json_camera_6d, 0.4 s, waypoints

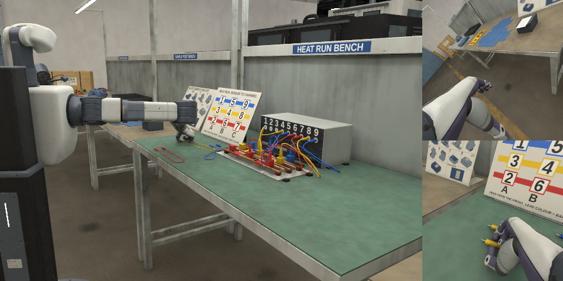R -159 12 1815, -30 77 56, 77 -15 61, 5, tips 18 32 106, 18 62 107, 6 43 74, -10 40 66, -22 39 60. L -796 -157 1715, 0 97 23, 3 23 -97, 96, tips 15 12 123, 21 -106 124, 4 -106 125, -13 -107 122, -28 -104 102. Base. Camera 1252, 0 -97 -23
{"right": {"position": [-0.159, 0.012, 1.815], "rotation": [-0.559, -0.619, 0.552, 0.774, -0.151, 0.615], "gripper": 0.005, "thumb": [0.018, 0.032, 0.106], "index": [0.018, 0.062, 0.107], "middle": [0.006, 0.043, 0.074], "ring": [-0.010, 0.040, 0.066], "little": [-0.022, 0.039, 0.060]}, "left": {"position": [-0.796, -0.157, 1.715], "rotation": [0.999, -0.008, 0.033, 0.034, 0.234, -0.972], "gripper": 0.096, "thumb": [0.015, 0.012, 0.123], "index": [0.021, -0.106, 0.124], "middle": [0.004, -0.106, 0.125], "ring": [-0.013, -0.107, 0.122], "little": [-0.028, -0.104, 0.102]}, "base": [0.000, 0.000, 0.000]}

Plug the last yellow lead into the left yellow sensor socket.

{"right": {"position": [-0.159, 0.014, 1.815], "rotation": [-0.559, -0.617, 0.554, 0.774, -0.149, 0.615], "gripper": 0.002, "thumb": [0.018, 0.032, 0.107], "index": [0.018, 0.059, 0.109], "middle": [0.006, 0.043, 0.074], "ring": [-0.010, 0.041, 0.066], "little": [-0.021, 0.039, 0.060]}, "left": {"position": [-0.796, -0.157, 1.716], "rotation": [0.999, -0.008, 0.034, 0.035, 0.234, -0.972], "gripper": 0.096, "thumb": [0.015, 0.012, 0.123], "index": [0.021, -0.106, 0.124], "middle": [0.004, -0.106, 0.125], "ring": [-0.013, -0.107, 0.122], "little": [-0.028, -0.104, 0.102]}, "base": [0.000, 0.000, 0.000]}
